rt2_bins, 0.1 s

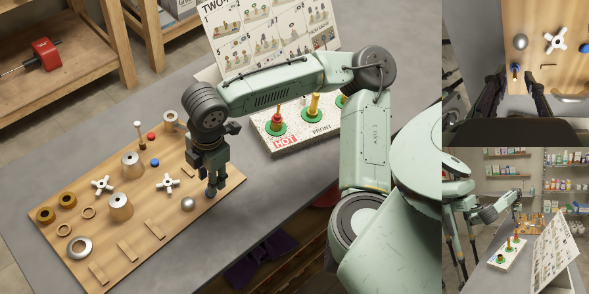R 567 43 76, 0 0 -100, 99 -13 0, 36. Base. Camera 172 435 943, 40 -44 -80, -75 -66 -1

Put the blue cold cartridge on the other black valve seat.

0 128 128 121 128 128 128 179 128 128 128
